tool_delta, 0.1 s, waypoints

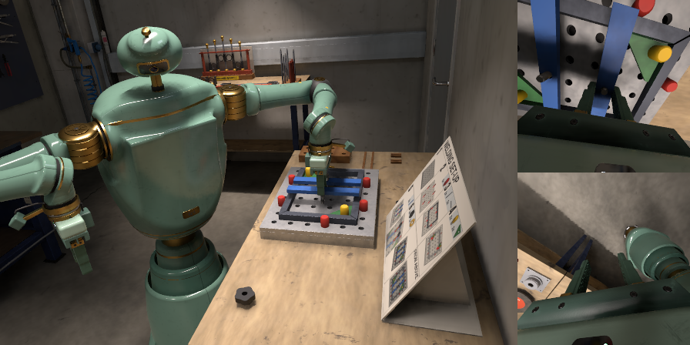R -438 503 707, 1 100 -1, -60 1 80, 50. L 135 582 1094, 0 100 1, -29 1 -96, 30. Base. Camera 674, -4 42 91, 99 10 0

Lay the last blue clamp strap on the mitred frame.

R500500500499500500500 L499501507500500500490 B500500500
